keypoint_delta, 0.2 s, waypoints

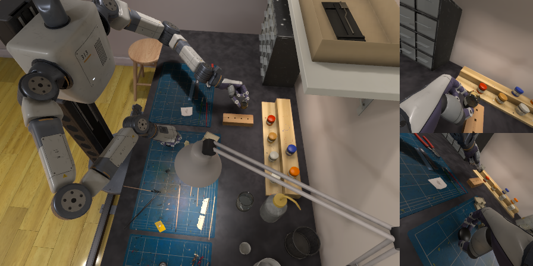R -135 922 554, 0 100 0, 95 0 30, 27, tips 15 27 124, 24 68 125, 6 69 125, -10 43 56, -22 42 51. L 196 873 734, 43 55 -72, -85 0 -52, 13, tips 13 -27 124, 15 -66 125, 7 -45 63, -10 -43 56, -22 -42 51. Base. Camera 958, 0 84 55, 100 0 0

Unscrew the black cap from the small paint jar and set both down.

R501512500512500512488500488t505537484i497479493m500481492r501499500l501499501 L530501497541500523515500515t507460482i508540480m500500500r500500500l500500500 B500500500
